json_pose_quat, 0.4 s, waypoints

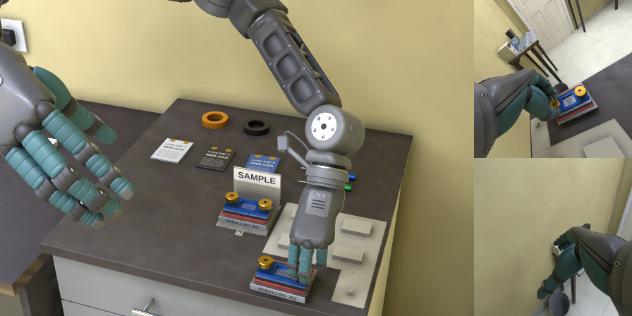R 570 -59 1243, 46 52 -72, 81 -58 10, 96, tips 15 -12 123, 21 106 124, 4 106 125, -13 107 122. L 536 317 845, -1 0 -100, -38 93 0, 16, tips 16 -31 124, 24 -62 125, 6 -62 125, -10 -43 56. Base. Camera 966 -362 1547, -54 65 -53, 77 64 -1
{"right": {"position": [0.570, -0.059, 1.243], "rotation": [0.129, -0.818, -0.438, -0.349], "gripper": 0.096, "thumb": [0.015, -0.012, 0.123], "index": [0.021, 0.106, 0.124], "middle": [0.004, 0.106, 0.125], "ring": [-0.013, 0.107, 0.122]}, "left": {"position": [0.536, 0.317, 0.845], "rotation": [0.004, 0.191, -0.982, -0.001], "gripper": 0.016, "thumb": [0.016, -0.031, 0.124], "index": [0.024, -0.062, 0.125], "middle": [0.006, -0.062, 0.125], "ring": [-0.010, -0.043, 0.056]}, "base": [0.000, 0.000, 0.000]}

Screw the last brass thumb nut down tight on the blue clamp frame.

{"right": {"position": [0.571, -0.060, 1.243]}, "left": {"position": [0.537, 0.316, 0.846], "rotation": [0.004, 0.242, -0.970, -0.001], "gripper": 0.019, "thumb": [0.016, -0.029, 0.125], "index": [0.024, -0.065, 0.125], "middle": [0.006, -0.064, 0.125]}}
